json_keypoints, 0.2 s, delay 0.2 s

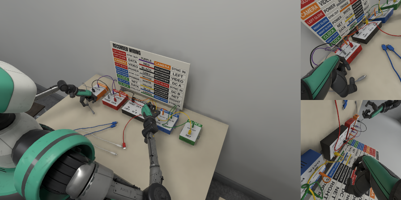R 583 -190 157, 95 -12 -28, 13 99 0, 15, tips 17 26 106, 17 69 108, 6 44 74, -10 40 66, -21 39 59. L 470 244 70, -6 -14 -99, -92 40 0, 12, tips 17 -28 107, 18 -67 108, 6 -43 74, -10 -40 66, -21 -39 60. Base. Camera -30 -521 917, 61 36 -70, 50 -87 -1
{"right": {"points": [468.5, -175.5, 190.4, 580.6, -207.5, 156.9, 585.1, -172.7, 157.1], "thumb": [16.8, 26.1, 106.5], "index": [17.2, 68.6, 107.8], "middle": [6.4, 43.7, 73.8], "ring": [-9.7, 40.5, 65.8], "little": [-21.5, 39.1, 59.3]}, "left": {"points": [477.2, 261.0, 188.5, 455.1, 250.8, 69.9, 484.7, 237.8, 69.9], "thumb": [17.1, -27.6, 106.6], "index": [17.6, -67.0, 107.6], "middle": [5.9, -43.1, 74.0], "ring": [-9.8, -39.9, 66.0], "little": [-21.3, -38.8, 59.5]}, "base": [0.0, 0.0, 0.000]}

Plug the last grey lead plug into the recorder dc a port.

{"right": {"points": [468.8, -175.9, 190.4, 580.9, -208.1, 156.9, 585.4, -173.1, 157.0], "thumb": [16.9, 25.4, 107.1], "index": [17.2, 68.2, 108.2], "middle": [6.4, 43.8, 73.7], "ring": [-9.8, 40.5, 65.9], "little": [-21.0, 39.0, 59.3]}, "left": {"points": [477.3, 270.0, 158.6, 454.7, 257.4, 40.3, 484.8, 245.2, 40.3], "thumb": [16.6, -28.1, 106.4], "middle": [5.9, -43.2, 74.2], "little": [-20.7, -39.0, 59.0]}}
